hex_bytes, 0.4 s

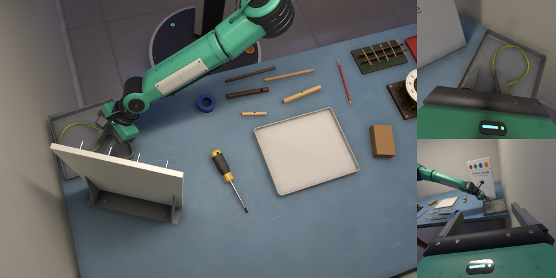R -416 735 751, 39 18 -90, -92 4 -39, 110. L -223 984 331, -50 78 -38, -61 -1 80, 37. Camera 1039, 7 94 34, 100 -7 0

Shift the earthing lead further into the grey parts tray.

80080080080080080000092780B437800800800AAA
